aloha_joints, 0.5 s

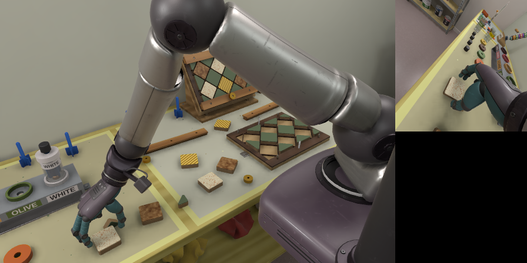R joints -57 57 -23 97 -84 -43 54, 396 408 36, 1 0 -100, -1 100 0, 67, tips 15 6 124, 24 88 126, 6 88 126, -10 40 66, -21 39 59. Torso joints 724. Base. Camera -134 464 610, 72 -45 -53, -55 -83 -4
[-1.003, 0.986, -0.407, 1.685, -1.469, -0.742, 0.936, 0.69, 0.015, 0.006, 0.124, 0.024, 0.088, 0.126, 0.006, 0.088, 0.126, -0.010, 0.040, 0.066, -0.021, 0.039, 0.059, 0.724, 0.000, 0.000, 0.000]

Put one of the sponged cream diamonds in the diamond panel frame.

[-0.989, 1.026, -0.389, 1.669, -1.440, -0.742, 0.908, 0.70, 0.015, 0.006, 0.124, 0.024, 0.088, 0.126, 0.006, 0.088, 0.126, -0.010, 0.040, 0.065, -0.021, 0.039, 0.059, 0.724, 0.000, 0.000, 0.000]
